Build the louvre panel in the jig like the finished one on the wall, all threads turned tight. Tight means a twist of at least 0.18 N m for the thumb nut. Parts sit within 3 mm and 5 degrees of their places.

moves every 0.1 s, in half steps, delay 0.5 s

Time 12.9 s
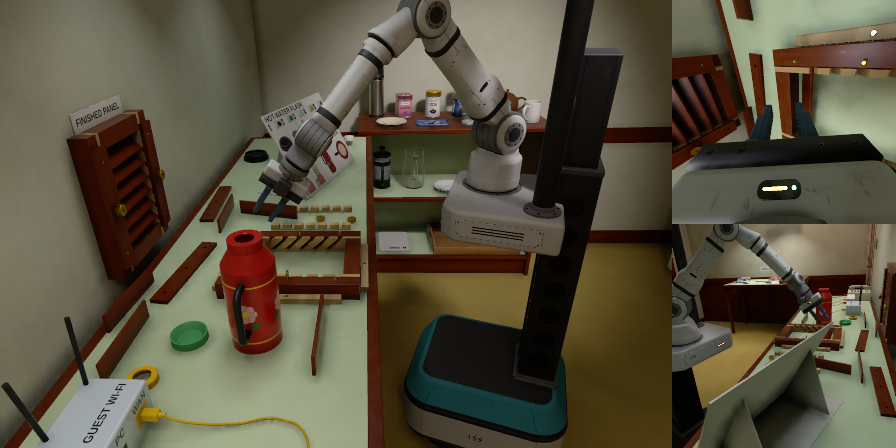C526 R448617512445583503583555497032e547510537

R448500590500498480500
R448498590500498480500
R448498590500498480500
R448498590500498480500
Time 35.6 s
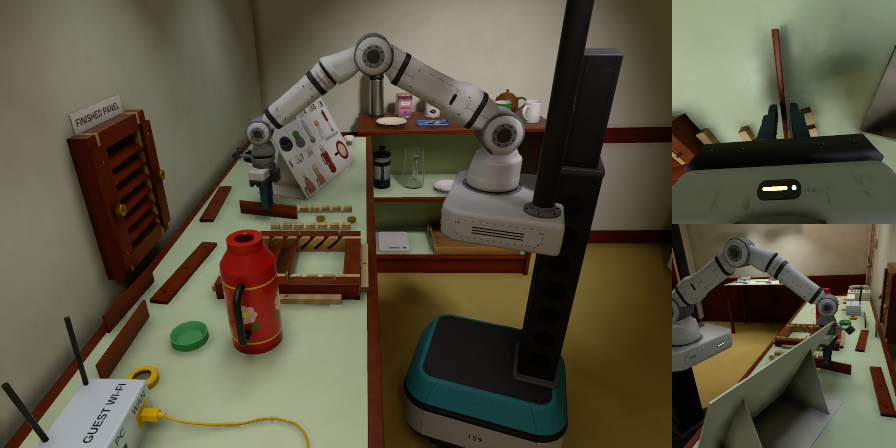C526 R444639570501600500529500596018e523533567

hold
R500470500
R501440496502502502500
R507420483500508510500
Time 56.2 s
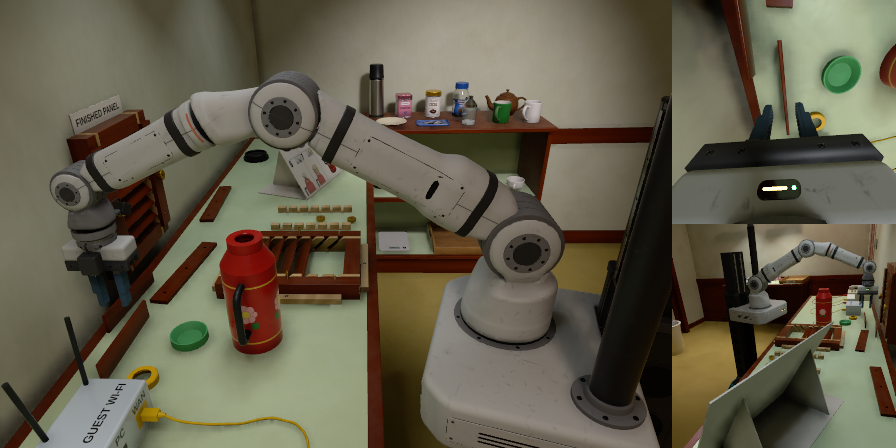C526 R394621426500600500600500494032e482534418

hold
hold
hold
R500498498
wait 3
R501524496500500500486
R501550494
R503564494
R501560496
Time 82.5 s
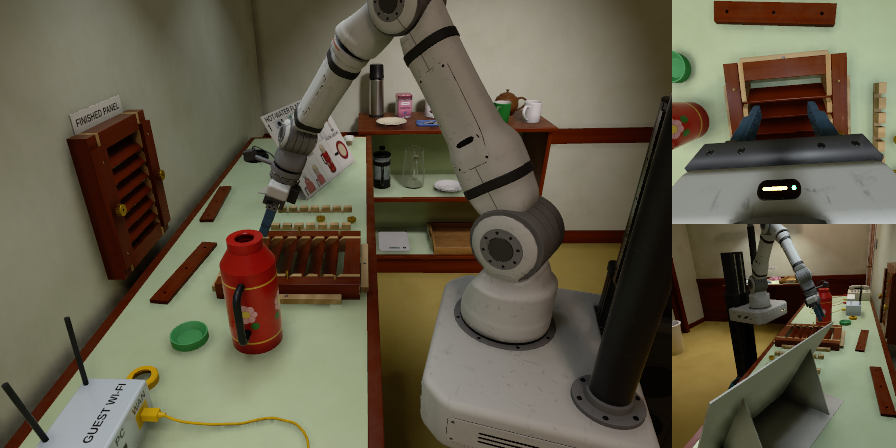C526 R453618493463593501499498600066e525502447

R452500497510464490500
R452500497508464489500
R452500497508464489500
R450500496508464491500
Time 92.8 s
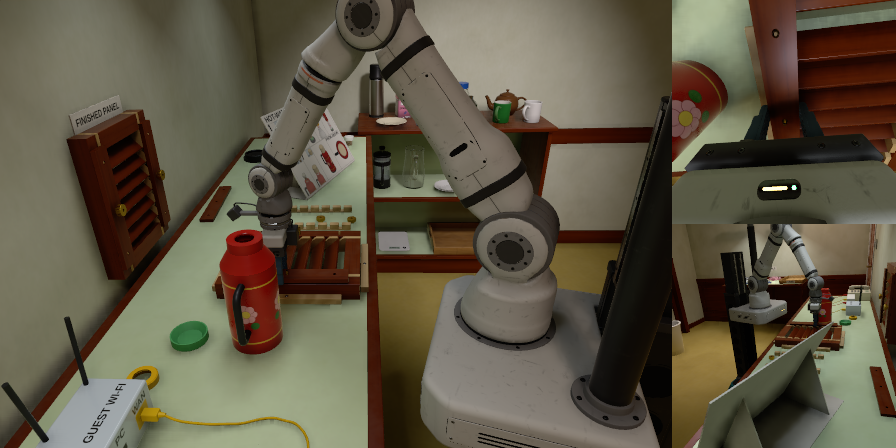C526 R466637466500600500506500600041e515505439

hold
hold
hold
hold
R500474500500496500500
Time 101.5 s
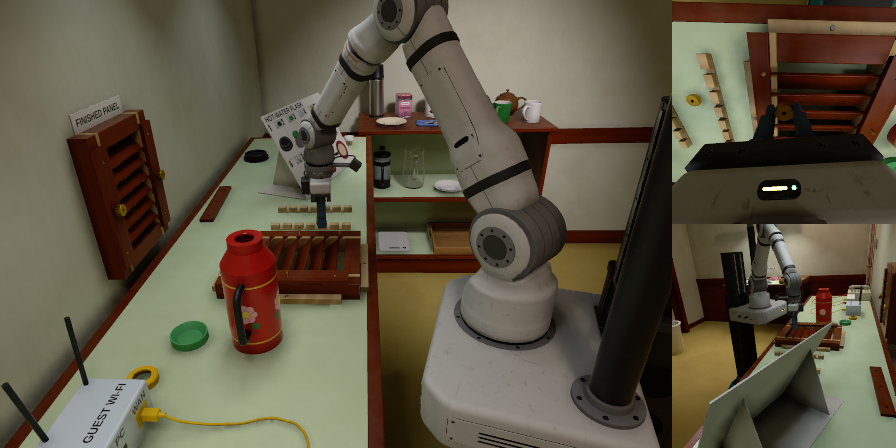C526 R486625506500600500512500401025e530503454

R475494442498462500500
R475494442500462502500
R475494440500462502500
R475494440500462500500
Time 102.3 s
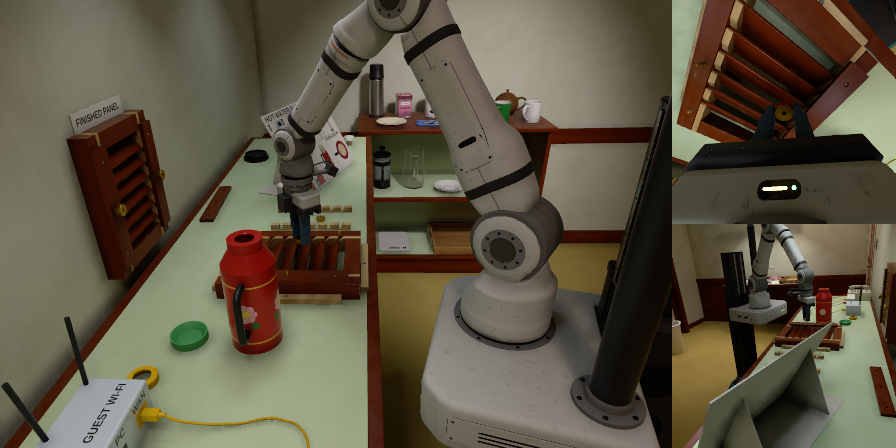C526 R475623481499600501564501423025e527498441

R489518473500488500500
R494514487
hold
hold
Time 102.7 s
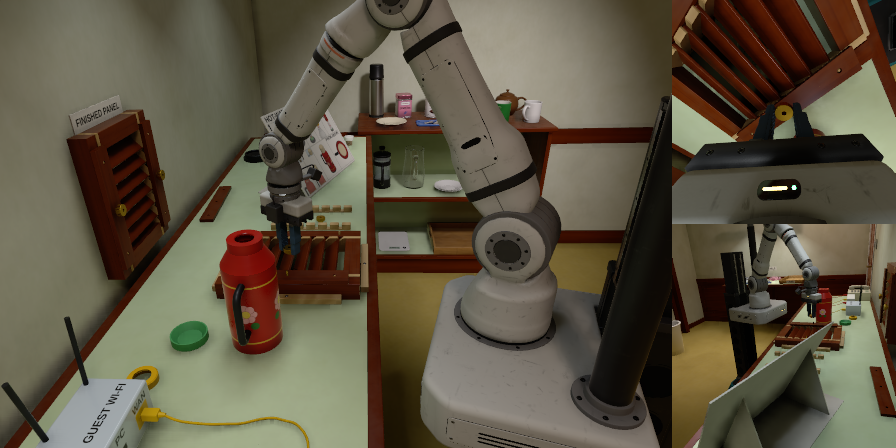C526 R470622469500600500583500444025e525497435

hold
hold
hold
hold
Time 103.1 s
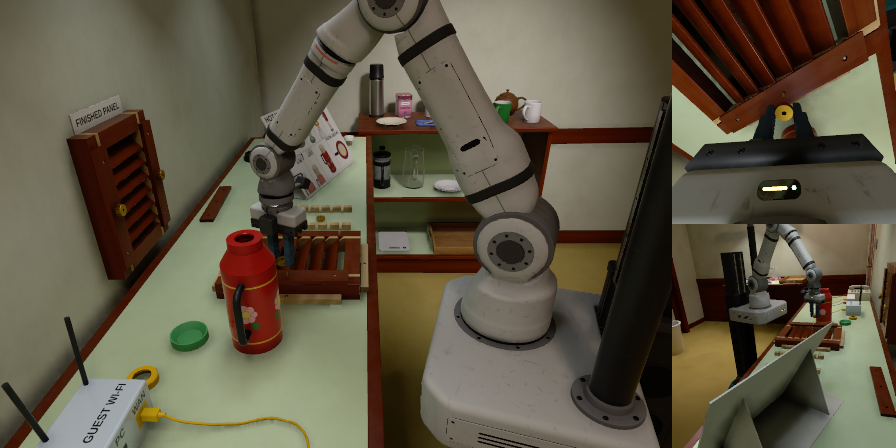C526 R468625464500600500587500451025e523498434

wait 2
R506512509
R511524516
R509524514
R503518507
R502514500
R502512500
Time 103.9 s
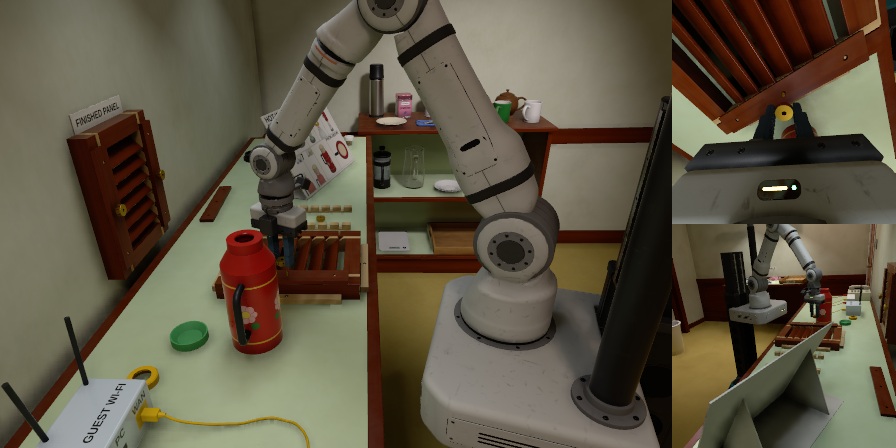C526 R469627465500600500587500451025e522499435

R500508500
R500502500
hold
hold
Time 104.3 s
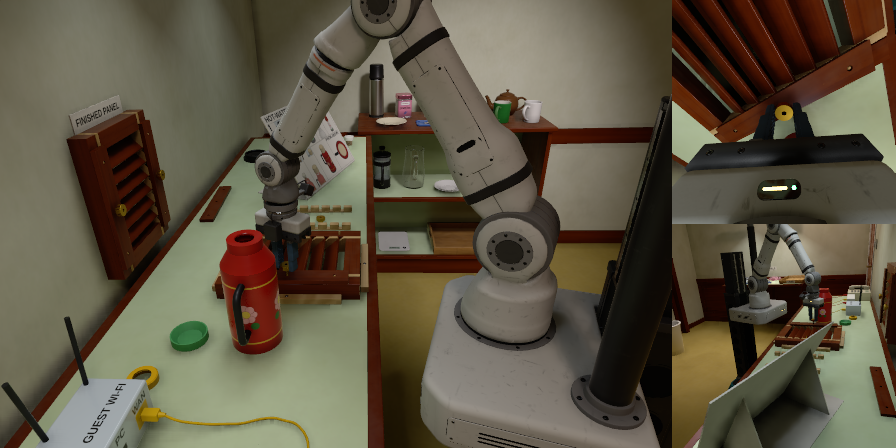C526 R469631466500600500587500451025e520500437

hold
R500504500500502500500
R500506500500508500500
R500506500500520500500
R500504498500536500500
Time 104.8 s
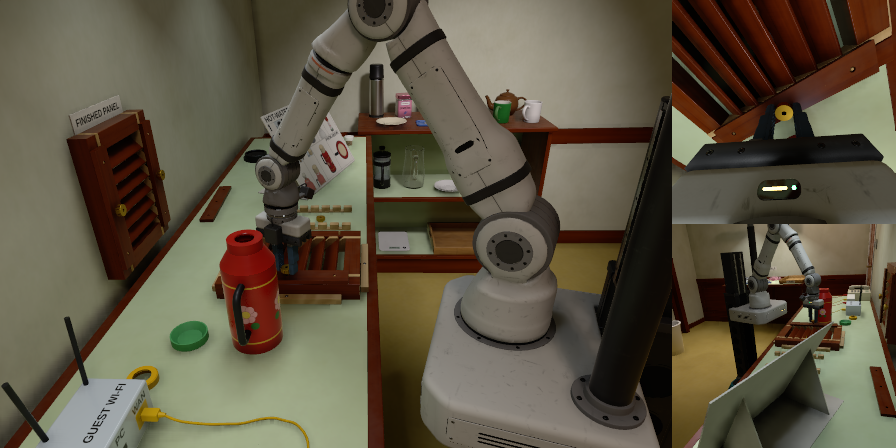C526 R469632466500600500587500451025e520501438

R500504498500556500500
R500504498500574500500
R500504498500590500500
R500504500500602500500
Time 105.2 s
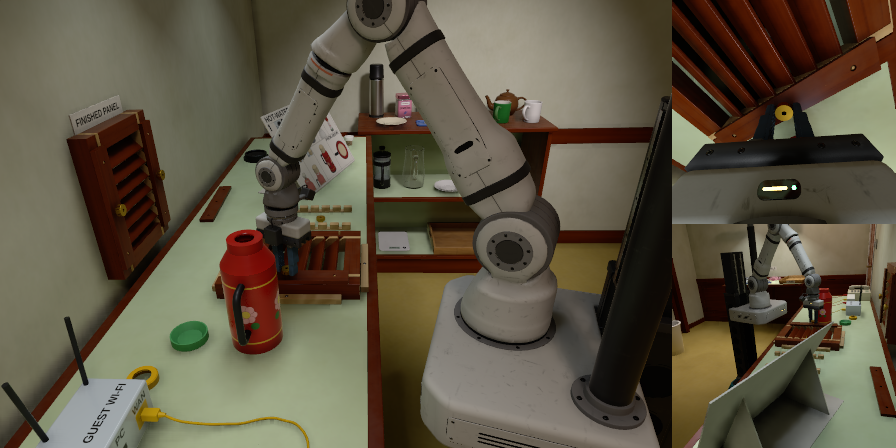C526 R469633466500600500581500442025e519501438

R500504500500606500500
R500504500500608500500
R500502500500608500500
R500502500500608500500
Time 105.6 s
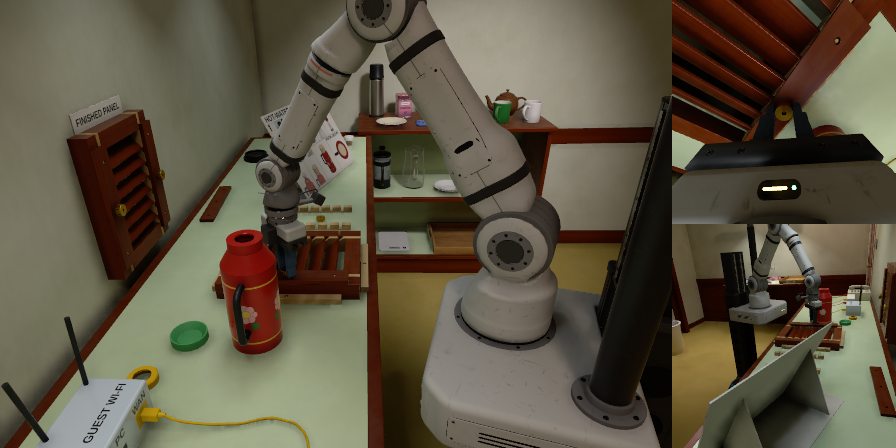C526 R469633466500600500545500411025e519501438

R500502500500608500500
R500502500500606500510
R500502500500592500508
R502502500500570500500
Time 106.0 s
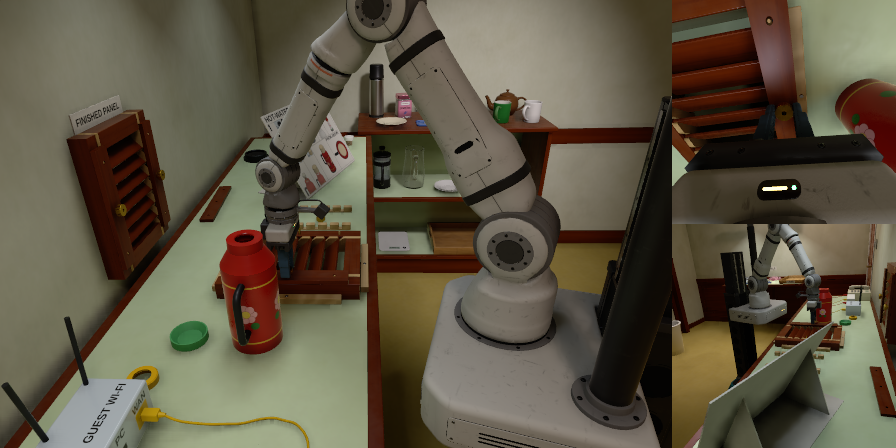C526 R469633466500600500459500409025e519501438

R502502500500524500500
R500500500500476500500
R500500500500432500500
R500500500500404500500
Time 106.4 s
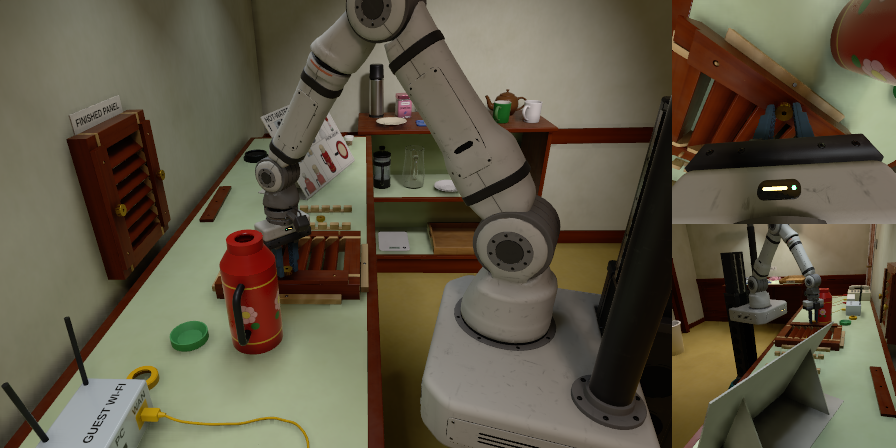C526 R469633466500600500412500452028e519502438

R500500500500394500500
R500500500500392500500
R500500500500390500500
R500500500500390500500
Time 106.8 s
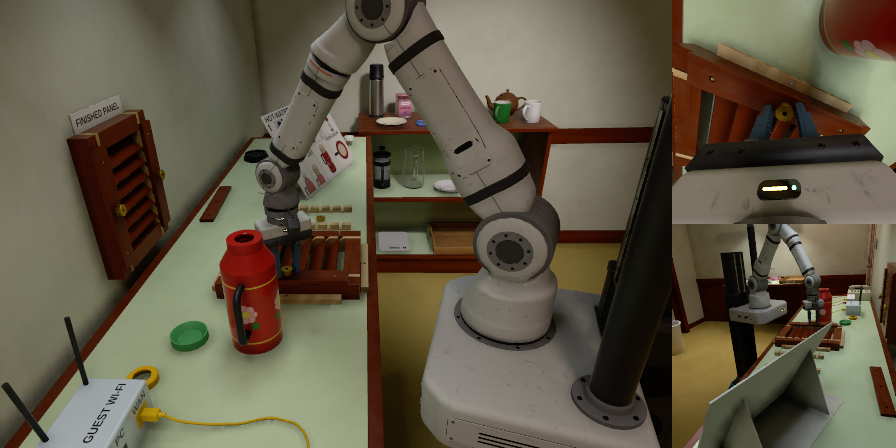C526 R469633466500600500418500443033e519502438

R500500500500390500500
R500500500500390500500
R500498500500390500500
R500498500500390500500
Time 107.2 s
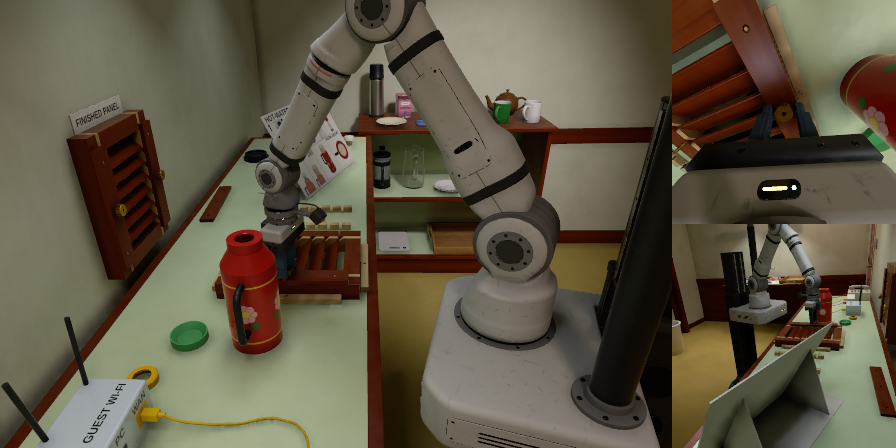C526 R469633466500600500494500400033e519502438

R500500500500390500500
R500500500500390500500
R500500500500390500500
R502500500500390500500
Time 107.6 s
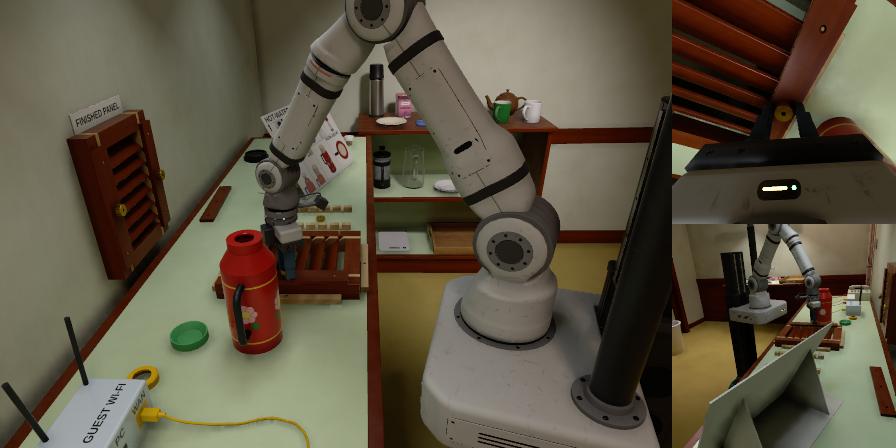C526 R469633466500600500560500420033e519502438

R502500500500390500500
R500500500500394500467
R500498500500408500500
R500500500500428500500
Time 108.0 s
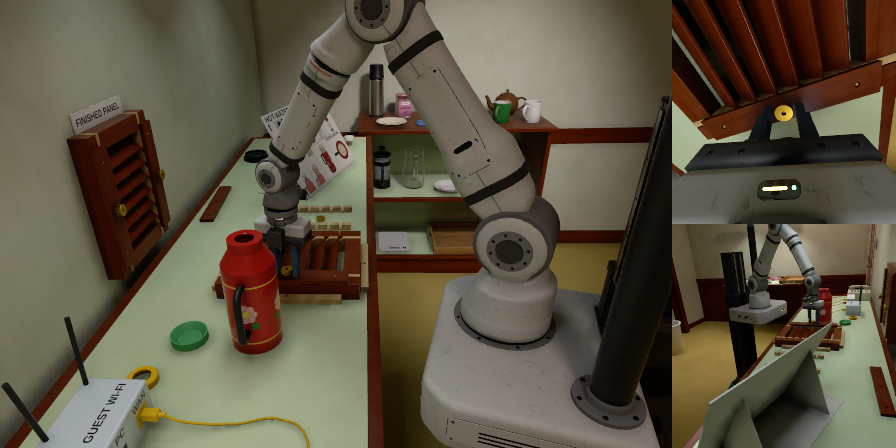C526 R469633466500600500599500489033e519502438

R502500500500460500500
R500500500500486500500
hold
hold
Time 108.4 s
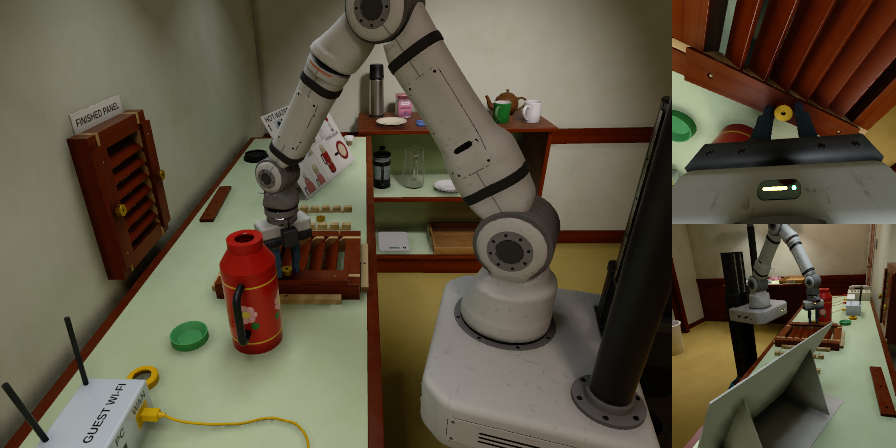C526 R469633466500600500580500561025e518502438

hold
hold
R500500500500518500500
R500500500500540500500
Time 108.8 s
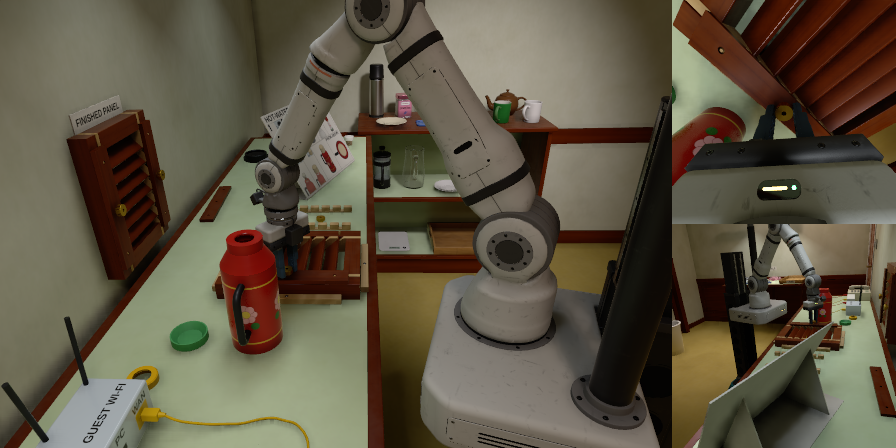C526 R469633466500600500567500574025e518502438

R500500500500570502500
R500500500500594502500
R500500500500606500500
R500500500500610500500
R500500500500610500500
R500500500500610500500
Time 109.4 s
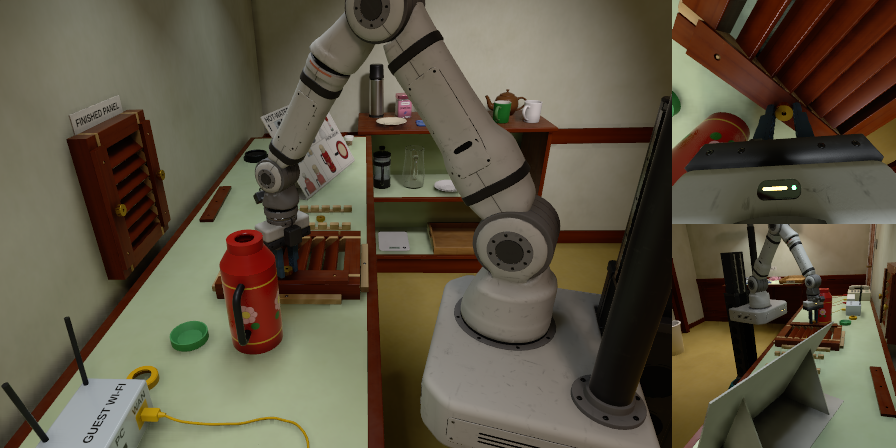C526 R469633466500600500581500559025e519502438

R502498500500610500500
R502498500500610500500
R502498500500610500500
R502498500500610500500
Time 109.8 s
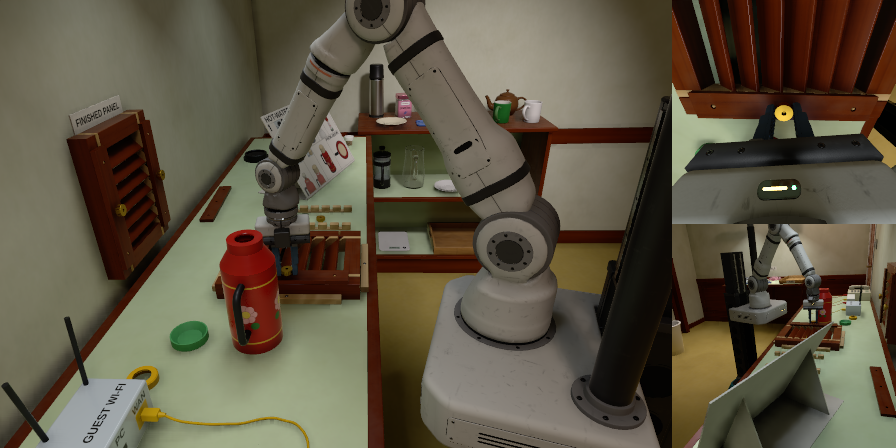C526 R469633466500600500599500485025e518502438

R502498500500610500500
R502498500500610500500
R502498500500610500500
R502498500500610500500
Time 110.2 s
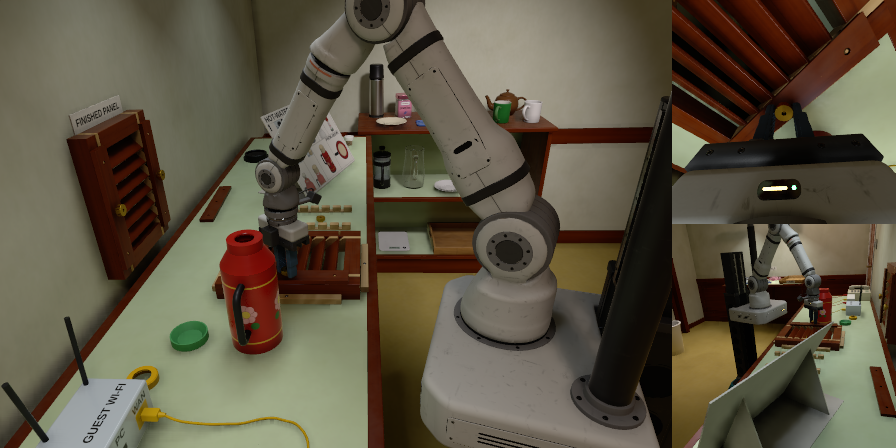C526 R469633466500600500557500418025e519502438

R502498500500610500500
R502498500500606500510
R502498500500592500508
R502498500500568500500
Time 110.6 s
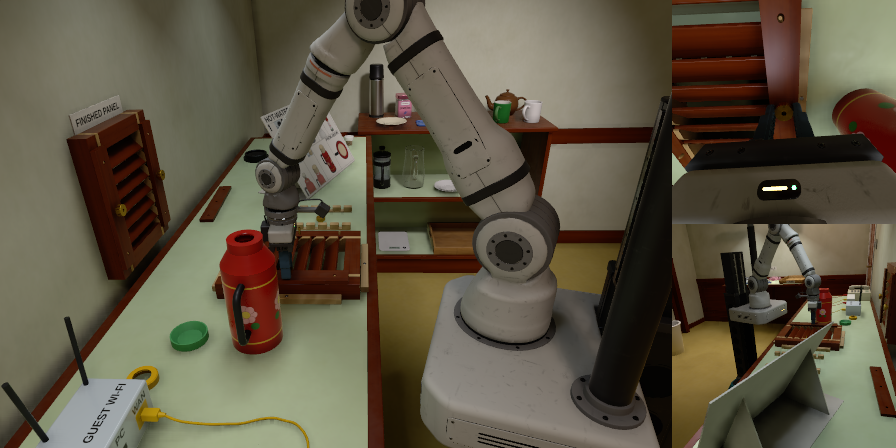C526 R469633466500600500479500402025e519502438

R500500500500522500500
R500500500500476500500
R500500500500434500500
R500498500500406500500
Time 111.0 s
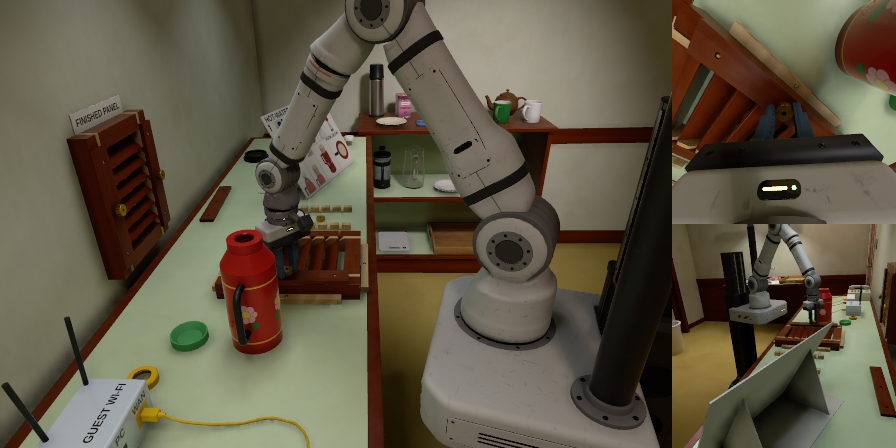C526 R469633466500600500412500452032e519502438

R500500500500392500500
R500500500500390500500
R500500500502390500500
R500500500502390500500
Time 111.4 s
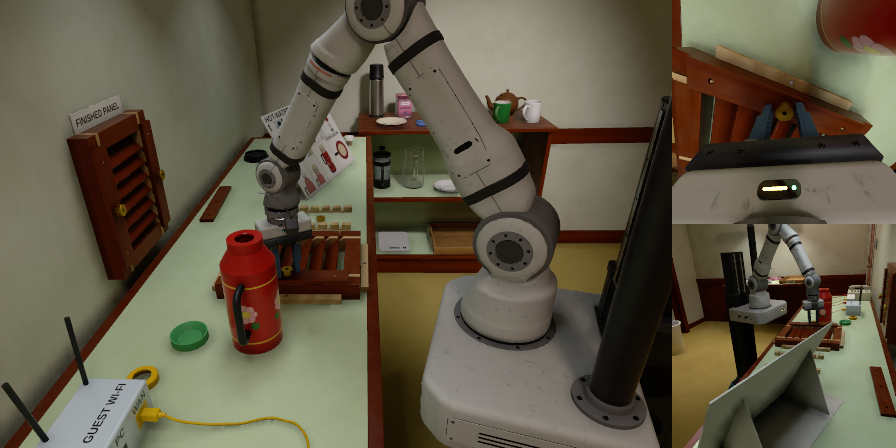C526 R469633466500600500413500450033e519502438

R500500498500390500500
R500500500500390500500
R500498500500390500500
R500498500500390500500
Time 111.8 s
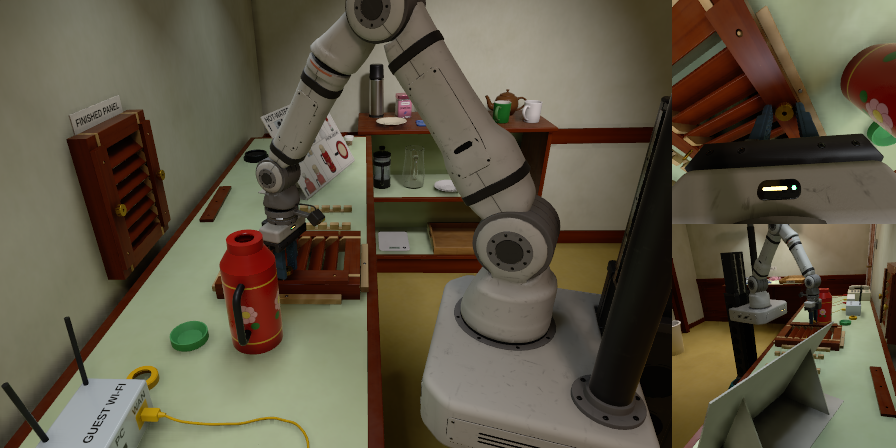C526 R469633466500600500474500403033e519502438

R500500500500390500500
R500500500500390500500
R500500500500390500500
R500500500500390500500
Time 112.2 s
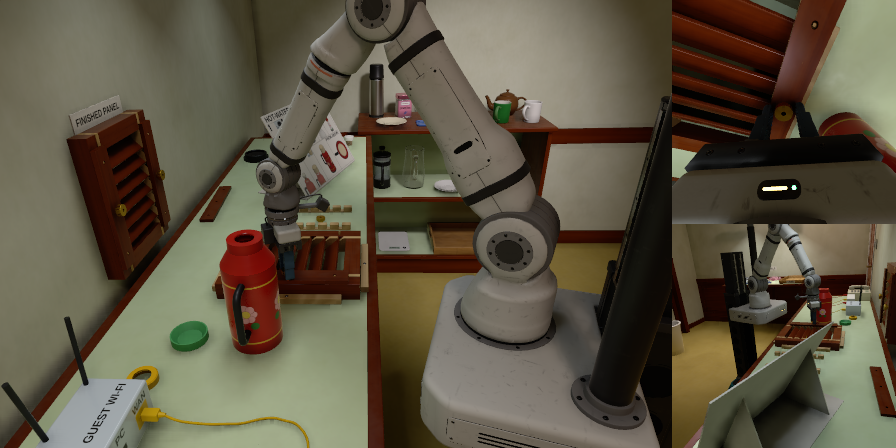C526 R469633466500600500553500415033e519502438

R500500500500390500500
R500500500500394500467
R502498500500408500500
R502498500500428500500
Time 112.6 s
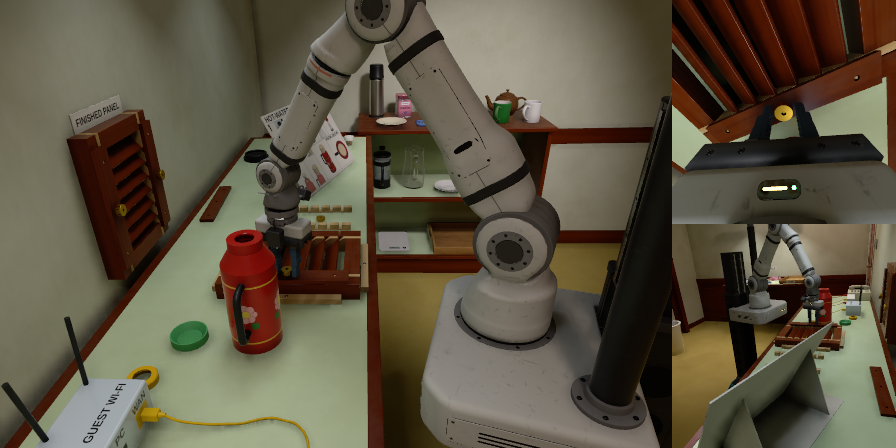C526 R469633466500600500599500490033e519502438

R500498500500460500500
hold
hold
hold
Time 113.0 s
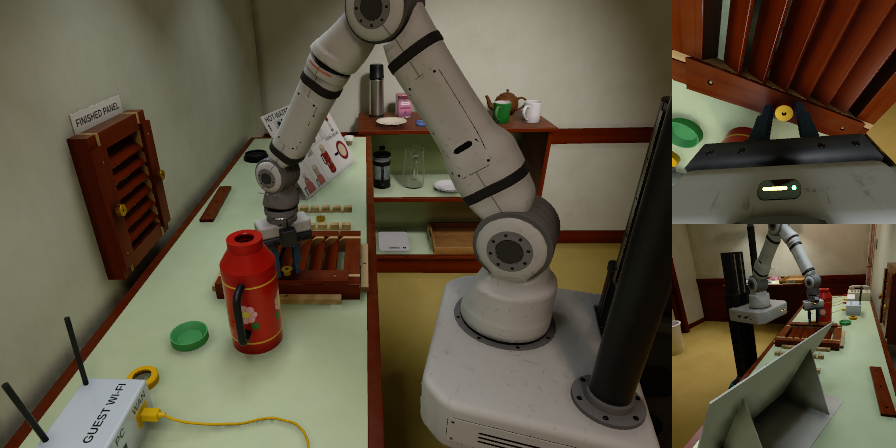C526 R469633466500600500583500555026e518502438

hold
hold
hold
R502498500
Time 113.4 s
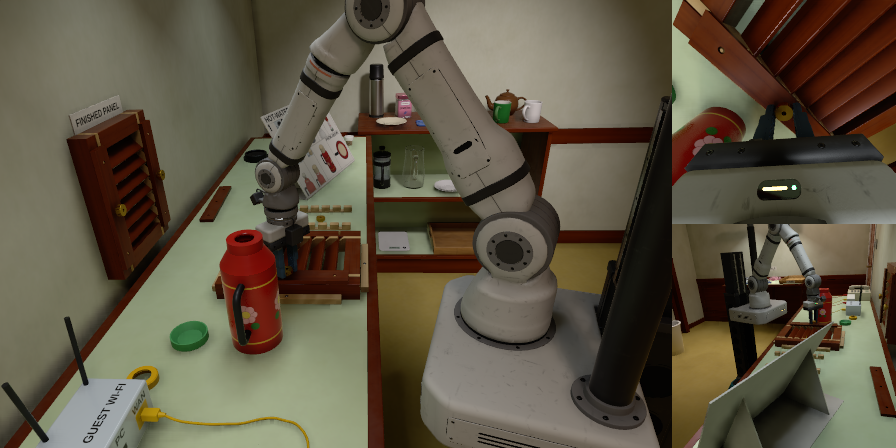C526 R469633466500600500567500574025e518502438

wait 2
R502498500500516500500
R502498500500538500500
R502498500500570500500
R502498500500596500500
R502498500500608500500
R502498500500610500500
R502496500500610500500
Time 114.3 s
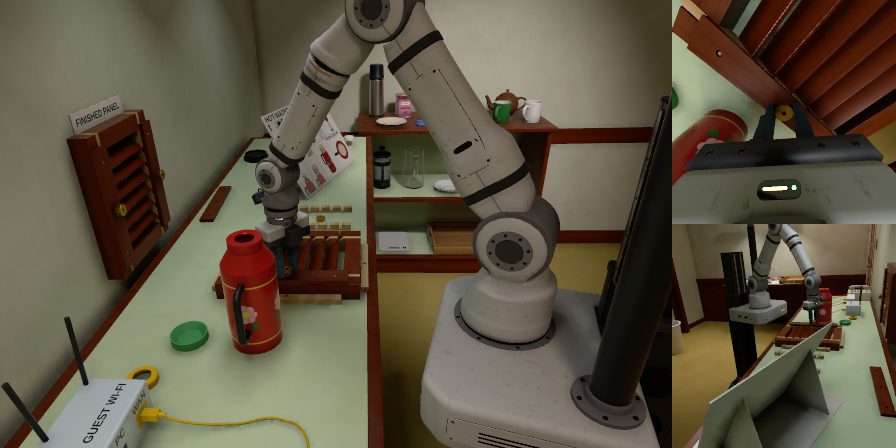C526 R469633466500600500580500560025e519502438

R502496500500610500500
R502496500500610500500
R502496500500610500500
R500496500500610500500
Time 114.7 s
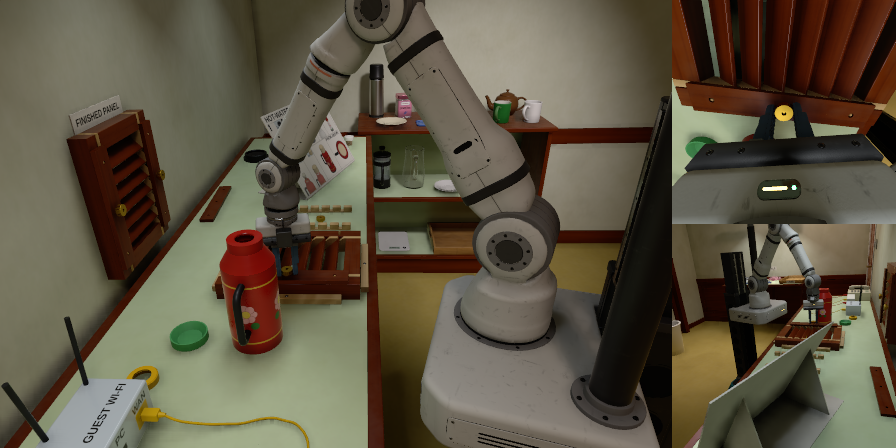C526 R469633466500600500600500495025e519502438

R500496500500610500500
R500496500500610500500
R500496500500610500500
R500496500500610500500
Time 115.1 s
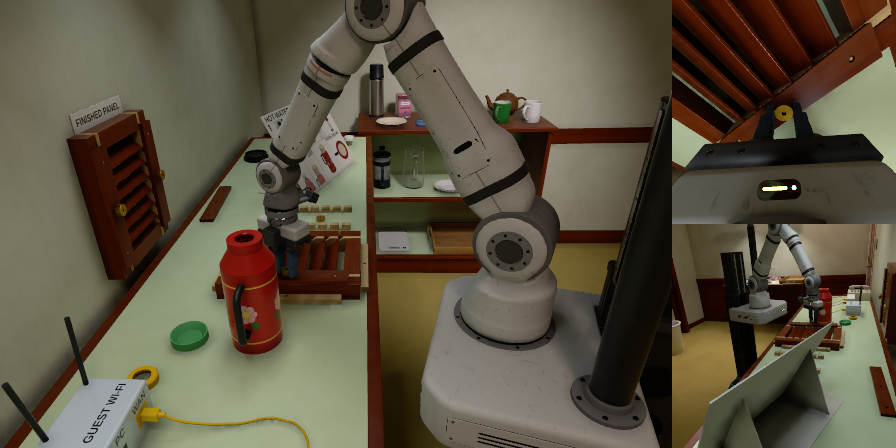C526 R469633466500600500565500424025e519502438

R500496500500610500500
R500496500500610500500
R500496500500608500510
R500496500500592500508
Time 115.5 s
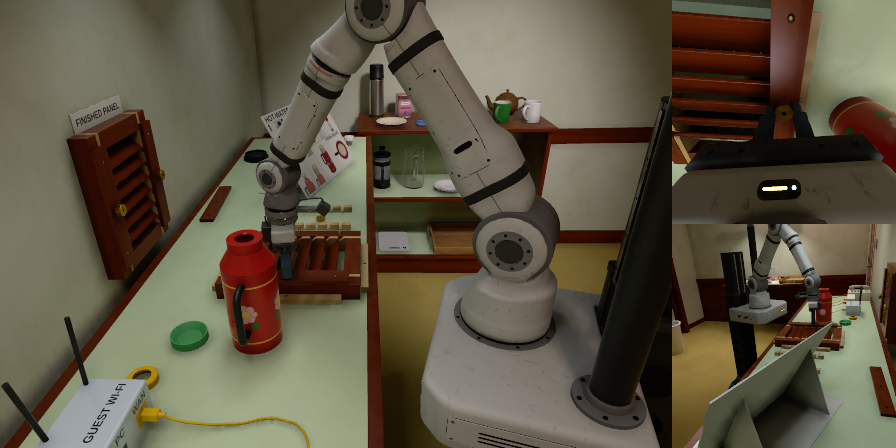C526 R469633466500600500490500401025e519502438

R500496500500568500500
R502496500500524500500
R502500498500478500500
R500500500500434500500
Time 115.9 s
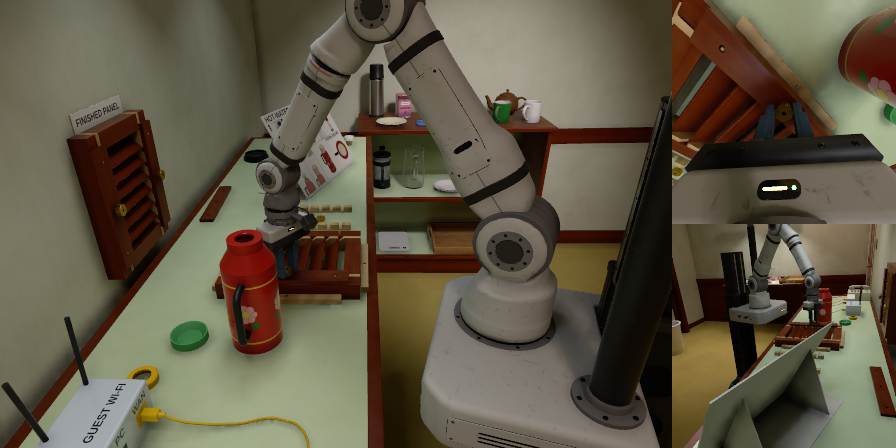C526 R469633466500600500421500439025e519502438

R500500500500404498500
R500500500500392498500
R500500500500390500500
R502500500500390500500
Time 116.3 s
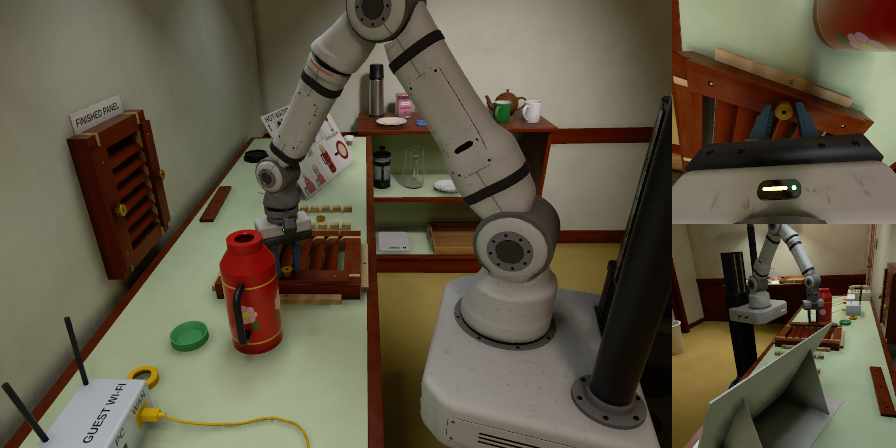C526 R469633466500600501410500456033e519501438

R502500500500390500500
R500500500500390500500
R500500500500390500500
R500498500500390500500
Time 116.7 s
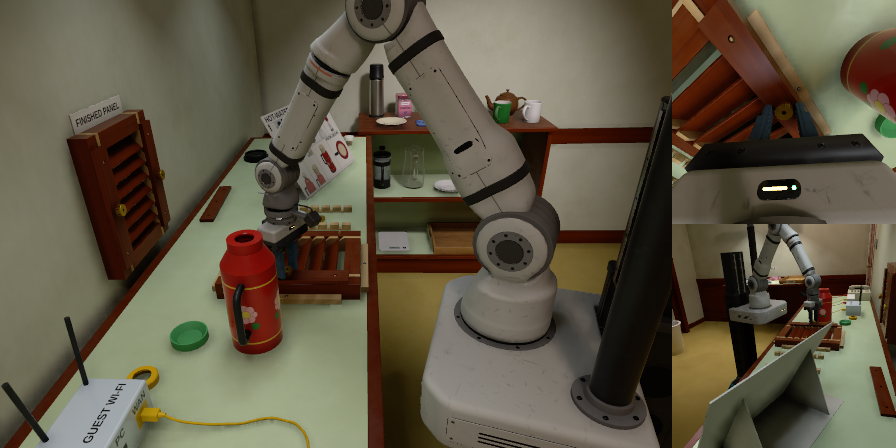C526 R469633466500600501474501404033e519502438

R500498498500390500500
R500500500500390500500
R500500500500390500500
R500500500500390500500
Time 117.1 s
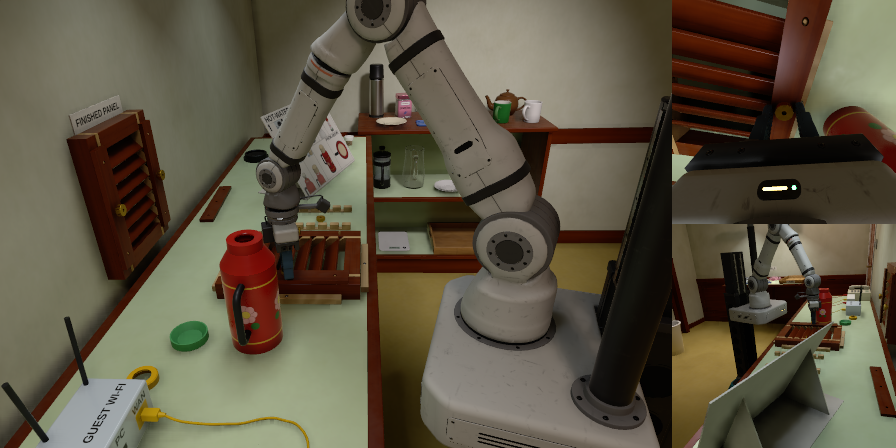C526 R469633466500600500552500415033e519502438

R500500500500390500500
R500500500500390500500
R500500500500394500467
R502498500500408500500
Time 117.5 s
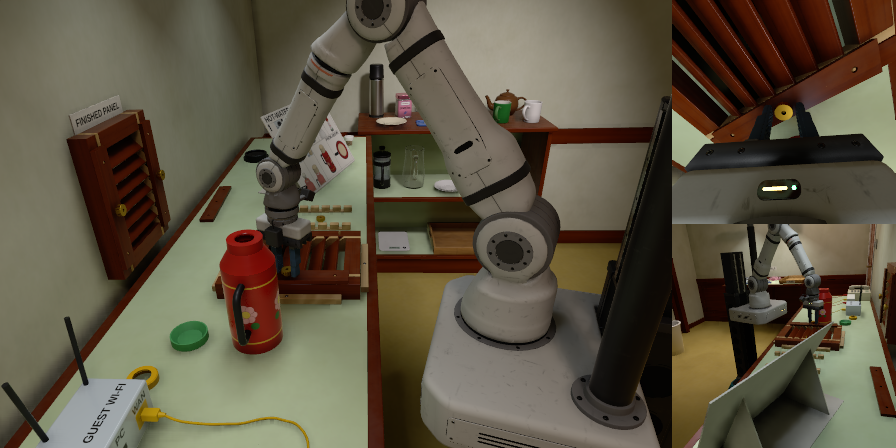C526 R469633466500600500595500469033e519502438

R502498500500428500500
R500500500500460500500
R500500500500486500500
hold
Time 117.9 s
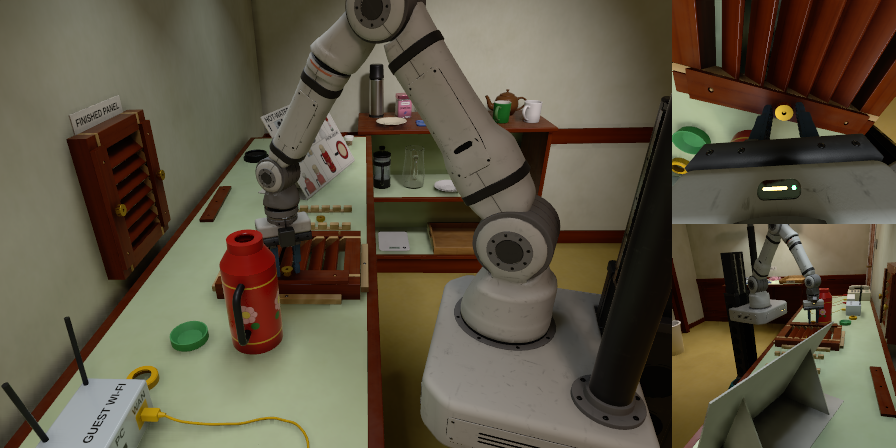C526 R469633466500600500584500555031e519502438

hold
hold
hold
hold
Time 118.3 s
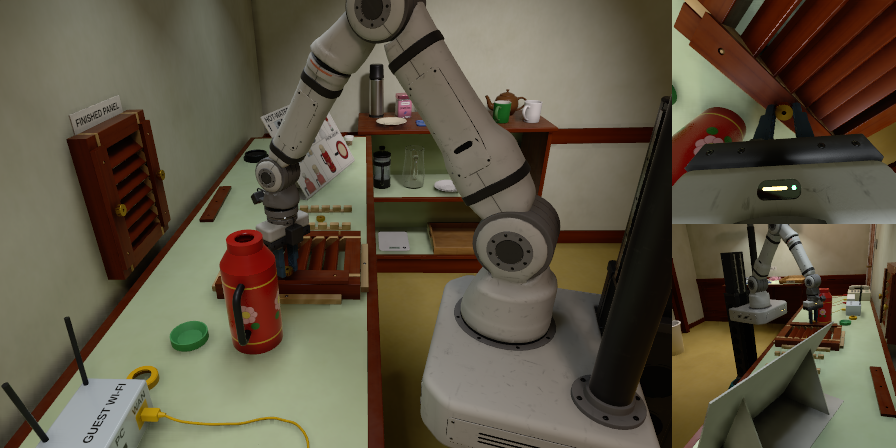C526 R469633466500600500567500574024e519502438

hold
R500502500
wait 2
R500502500500518500500
R500502500500540500500
R500502500500570500500
R500502500500596500500
R500502500500608500500
R500502500500612500500
R500502500500612500500
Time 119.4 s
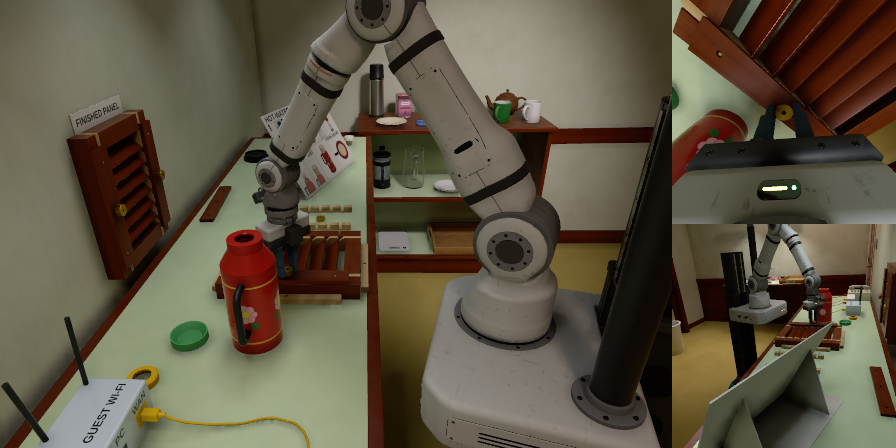C526 R469633466500600500580500559024e519502438

R500502500500612500500
R500502500500612500500
R500502500500612500500
R500502500500612500500
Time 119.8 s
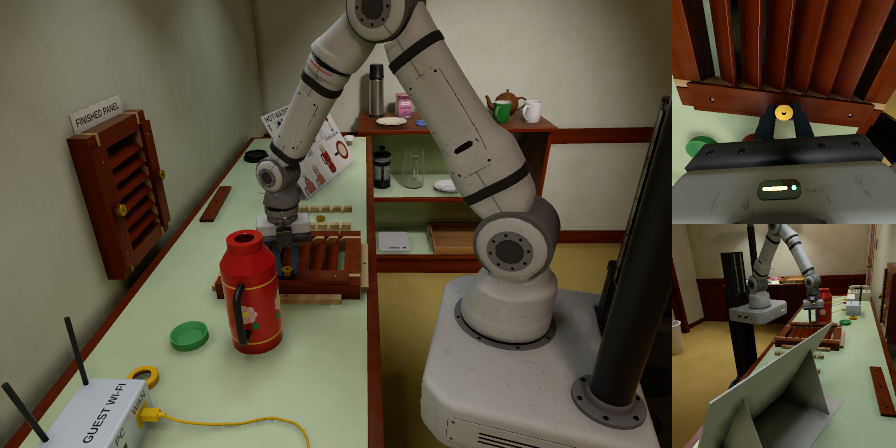C526 R469633466500600500600500495024e519502438

R500502500500612500500
R500502500500610500500
R500502500500610500500
R500502500500612500500
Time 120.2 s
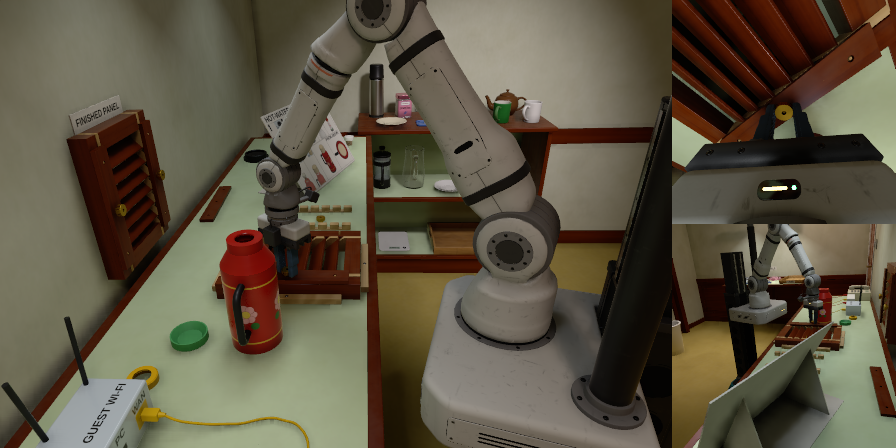C526 R469633466500600500565500424024e519502438

R500500500500612500500
R500500500500612500500
R500500500500608500510
R500500500500592500509
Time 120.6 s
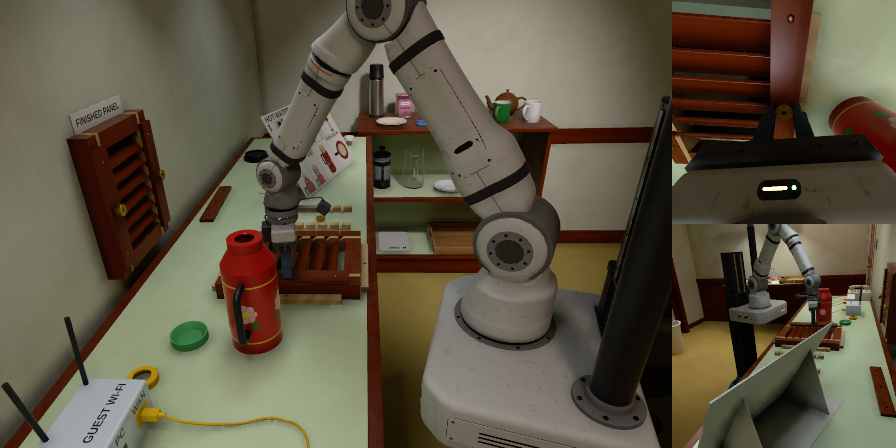C526 R470633466500600500480500402024e519502438

R500500500500568500500
R500500500500524500500
R500500500500478500500
R500500500500434500500
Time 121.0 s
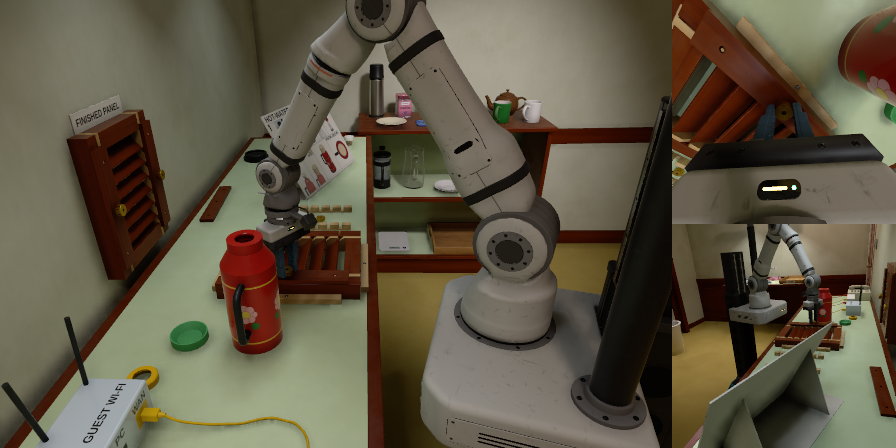C526 R469633466500600500416500446024e519502438

R500500500500404500500
R500500500500392500500
R500500500500390500500
R500500500500390500500
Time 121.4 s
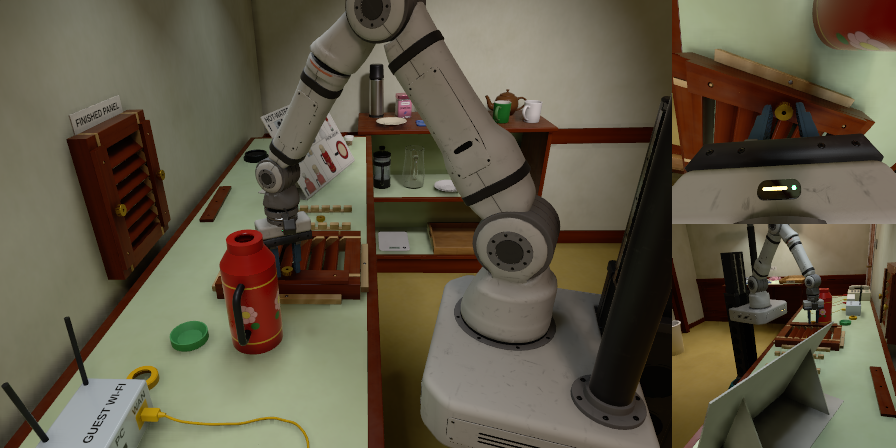C526 R469633466500600501412500452033e519502438

R500500500500390500500
R500500500500390500500
R500500500500390500500
R502500500500390500500
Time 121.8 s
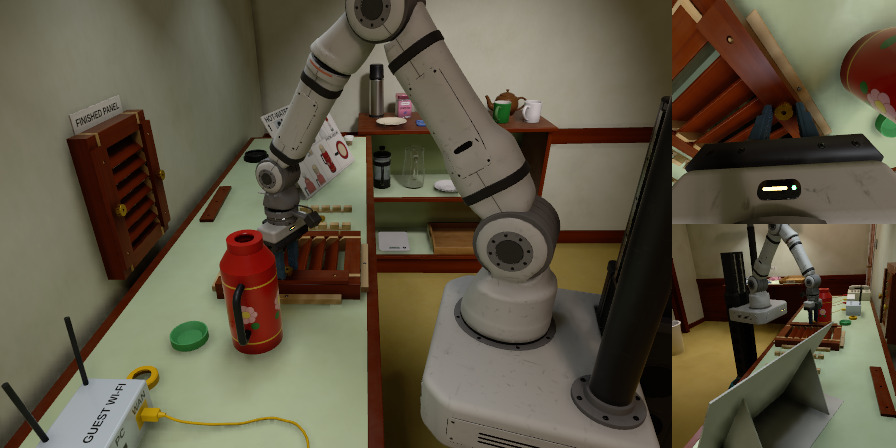C526 R469633466500600500473500404033e519502438

R502498500500390500500
R500498500500390500500
R500500500500390500500
R500500498500390500500
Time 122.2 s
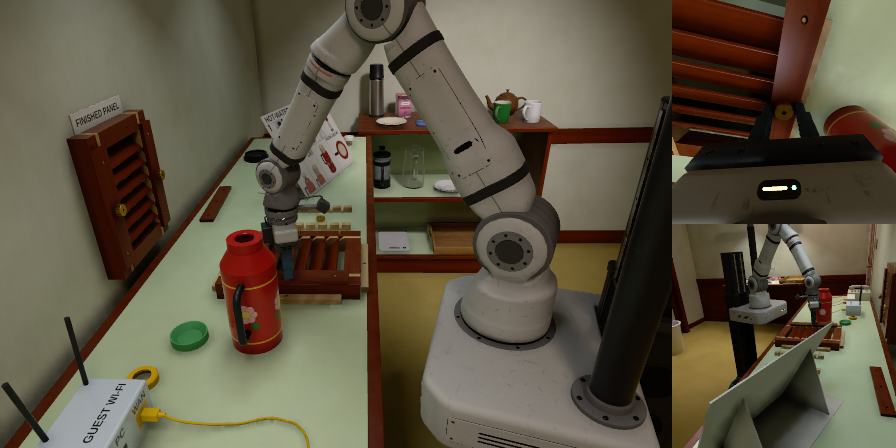C526 R469633466500600500542500409033e519502438

R500500500500390500500
R500500500500390500500
R500500500500394500467
R500500500500408500500
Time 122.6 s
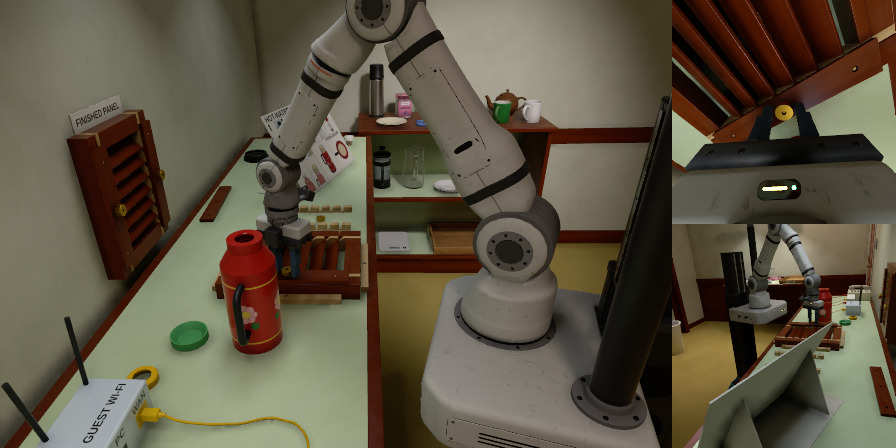C526 R469633466500600500598500478033e519502438

R500498500500428502500
R500500500500460502500
R500500500500486500500
hold
